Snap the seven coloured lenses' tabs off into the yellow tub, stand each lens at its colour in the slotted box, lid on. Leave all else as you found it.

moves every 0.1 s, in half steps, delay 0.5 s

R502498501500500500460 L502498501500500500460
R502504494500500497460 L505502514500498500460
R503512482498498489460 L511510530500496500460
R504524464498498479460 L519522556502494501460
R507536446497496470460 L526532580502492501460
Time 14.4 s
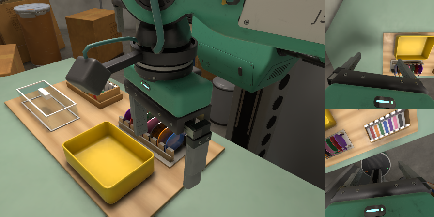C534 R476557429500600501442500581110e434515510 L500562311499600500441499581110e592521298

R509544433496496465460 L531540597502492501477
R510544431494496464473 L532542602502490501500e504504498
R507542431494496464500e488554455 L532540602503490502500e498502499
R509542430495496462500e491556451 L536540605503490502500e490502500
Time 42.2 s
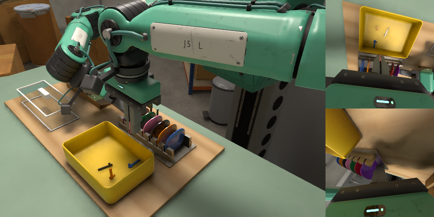C534 R482598384574567495457553573000e430561479 L481582347497600504427495568003e564524304

L499528502
hold
hold
hold
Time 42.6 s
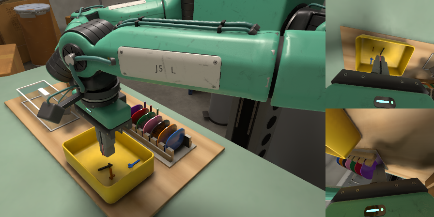C534 R482598384574567495457553573000e430561479 L471590338497600504427495568003e560530305

L499500502500500500510
L499500502500500500509
hold
hold
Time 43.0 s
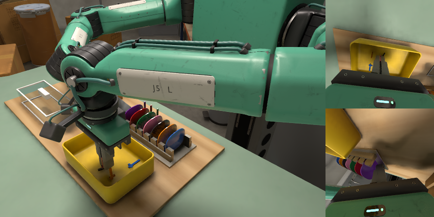C534 R482598384574567495457553573000e430561479 L471595338496600503427495568003e560531305

L498490503
L498474503
L501456506
L506444512
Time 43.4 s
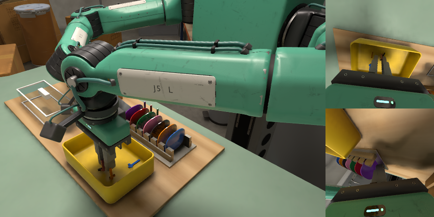C534 R482598384574567495457553573000e430561479 L471595338496600503427495568012e560531305

L518450530
L533472553e509476501
L546490573e509480501
L552498585e510484500
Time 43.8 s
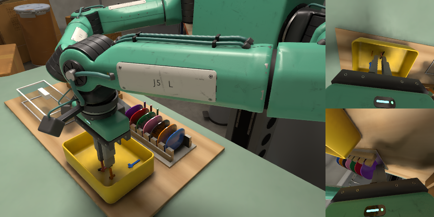C534 R482598384574567495457553573000e430561479 L471590338496600503427495568012e560529305

L556500587
L557500588
L554500586
L552500585
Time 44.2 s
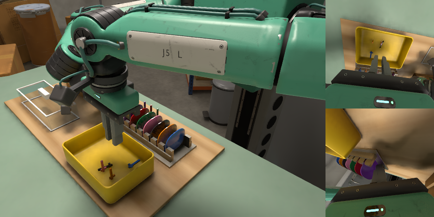C534 R482598384574567495457553573000e430561479 L478583348496600503427495568012e562524305

L546502573e489486509
L535502555
L519500531
L507500515
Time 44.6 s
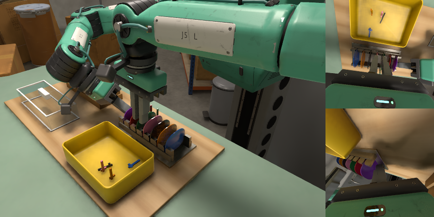C534 R482598384574567495457553573000e430561479 L490583366496600503427495568012e563522305

hold
hold
hold
hold
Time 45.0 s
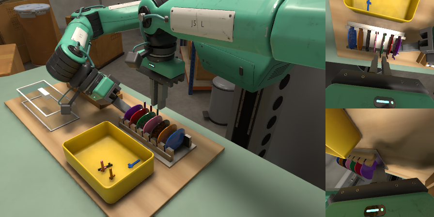C534 R482598384574567495457553573000e430561479 L498583377496600503427495568012e561519307

L499510502
L498522503
L498532503
L496536502500502500500
L498534503
L498528503
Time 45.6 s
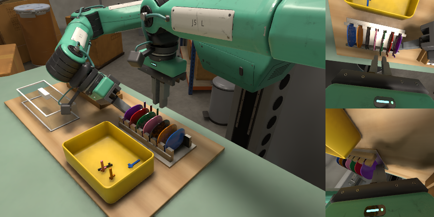C534 R482598384574567495457553573000e430561479 L498583378496600503427495568012e561520307

L498516503
hold
hold
L499500502500500500488
